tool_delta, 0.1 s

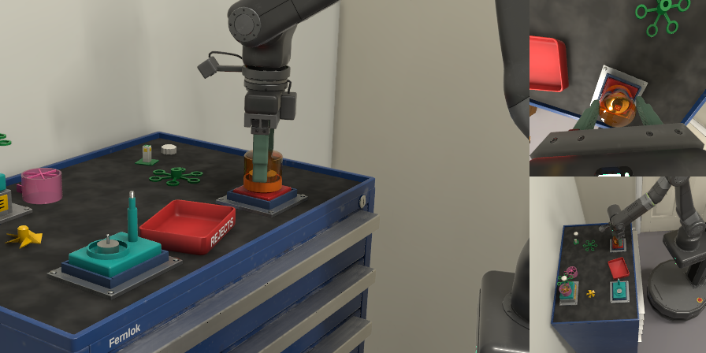R 9 389 1262, 0 100 0, 11 0 99, 65. Base. Camera 445, 1 31 95, 100 -3 0

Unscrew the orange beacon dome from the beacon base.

R500500500500500507500 B500500500
